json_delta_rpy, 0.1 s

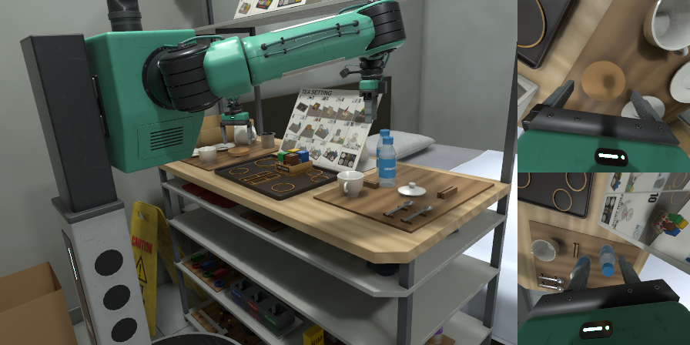R 712 -223 197, -1 0 -100, 93 37 -1, 55. L 589 362 71, 0 0 -100, -45 89 0, 110. Base. Camera -306 -942 427, 58 76 -30, 78 -63 -8

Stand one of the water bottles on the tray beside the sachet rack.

{"right": {"position": {"x": 5.5, "y": -10.6, "z": -2.1}, "rotation": {"roll": -0.1, "pitch": 0.1, "yaw": 0.9}}}
